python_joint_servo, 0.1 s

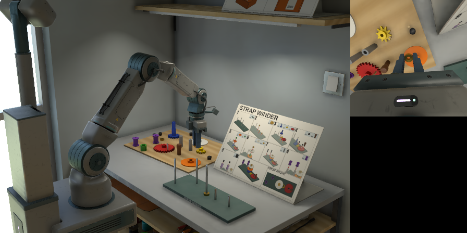R joints -3 37 6 89 -4 54 28, 621 72 83, 1 0 -100, -29 -96 0, 21. Torso joints 485. Base. Camera -577 -1307 793, 59 75 -30, 79 -62 -1
arm.servo_j([-0.060, 0.641, 0.101, 1.549, -0.077, 0.949, 0.482])
arm.gripper.move(0.021)
torso.move(0.485)
base.move(0.000, 0.000, 0.000)

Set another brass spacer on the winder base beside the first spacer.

arm.servo_j([-0.034, 0.484, 0.090, 1.756, -0.053, 0.906, 0.504])
arm.gripper.move(0.016)
